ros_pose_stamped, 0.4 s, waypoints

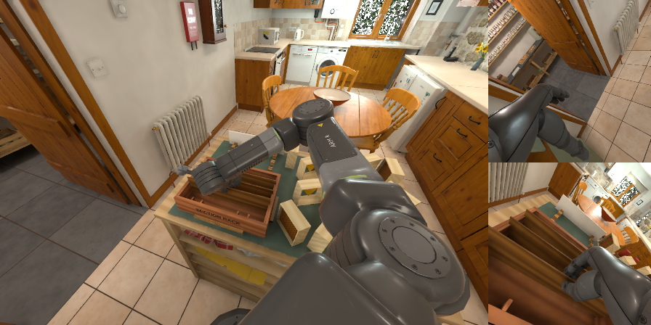R 425 -274 107, 5 -7 -100, 52 -85 8, 0, tips 15 39 124, 24 53 126, 7 53 125, -10 41 59, -21 39 55. L 459 430 530, 0 -1 -100, -100 0 0, 96, tips 15 12 123, 21 -106 124, 4 -106 125, -13 -107 122, -28 -104 102. Base. Head -40 41. Camera 58 -53 615, 57 -48 -66, -64 -77 0
right_pose: {position: {x: 0.4252, y: -0.2744, z: 0.1065}, orientation: {x: 0.962, y: 0.269, z: 0.014, w: 0.040}}
right_gripper: {position: 0.0000}
right_thumb: {thumb_x: 0.0153, thumb_y: 0.0385, thumb_z: 0.1242}
right_index: {index_x: 0.0239, index_y: 0.0526, index_z: 0.1257}
right_middle: {middle_x: 0.0068, middle_y: 0.0525, middle_z: 0.1253}
right_ring: {ring_x: -0.0096, ring_y: 0.0407, ring_z: 0.0589}
right_little: {little_x: -0.0205, little_y: 0.0392, little_z: 0.0554}
left_pose: {position: {x: 0.4591, y: 0.4298, z: 0.5300}, orientation: {x: 0.707, y: -0.707, z: 0.001, w: 0.003}}
left_gripper: {position: 0.0960}
left_thumb: {thumb_x: 0.0150, thumb_y: 0.0120, thumb_z: 0.1231}
left_index: {index_x: 0.0211, index_y: -0.1057, index_z: 0.1242}
left_middle: {middle_x: 0.0040, middle_y: -0.1062, middle_z: 0.1253}
left_ring: {ring_x: -0.0126, ring_y: -0.1069, ring_z: 0.1215}
left_little: {little_x: -0.0281, little_y: -0.1044, little_z: 0.1022}
base: {forward: 0.0000, left: 0.0000, turn_left: 0.000}
head: {pan: -0.694, tilt: 0.722}

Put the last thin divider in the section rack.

right_pose: {position: {x: 0.4248, y: -0.2747, z: 0.0954}, orientation: {x: 0.962, y: 0.269, z: 0.014, w: 0.040}}
right_thumb: {thumb_x: 0.0159, thumb_y: 0.0455, thumb_z: 0.1221}
right_index: {index_x: 0.0228, index_y: 0.0484, index_z: 0.1239}
right_middle: {middle_x: 0.0063, middle_y: 0.0484, middle_z: 0.1234}
right_ring: {ring_x: -0.0097, ring_y: 0.0408, ring_z: 0.0583}
right_little: {little_x: -0.0199, little_y: 0.0392, little_z: 0.0558}
left_pose: {position: {x: 0.4588, y: 0.4296, z: 0.5302}, orientation: {x: 0.708, y: -0.707, z: 0.000, w: 0.001}}
base: {forward: 0.0000, left: 0.0002, turn_left: 0.000}
